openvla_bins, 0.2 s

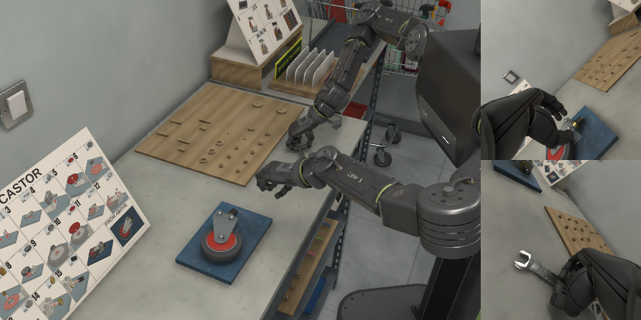R 179 -31 1573, 0 79 61, -99 7 -8, 2, tips 14 27 90, 16 48 91, 6 37 56, -8 34 51, -18 34 45. L 72 70 1191, -25 66 71, 80 56 -24, 24, tips 13 -21 105, 20 -57 105, 5 -57 105, -8 -34 56, -17 -33 50. Base. Camera 938, 0 -79 -61

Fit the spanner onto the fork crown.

127 124 125 128 128 128 0 128 129 128 128 128 128 128 128 128 128 128 128 128 128 128 128 128 128 128 128 128 75 128 128 128 128 128 128 128 128 128 128 128 128 128 128 128 128 128 128
